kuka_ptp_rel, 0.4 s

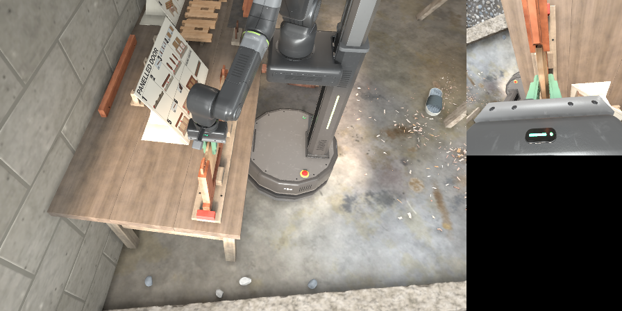R joints -71 55 59 0 65 163, 327 579 977, 0 0 -100, 100 -3 0, 16. Torso joints 527. Base. Camera 173 1164 1849, 8 -55 -83, -99 -11 -2

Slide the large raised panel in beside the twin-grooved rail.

PTP_REL {A1 0.01, A2 0.54, A3 0.11, A4 -0.01, A5 -0.64, A6 -0.05}
GRIP(0.0)
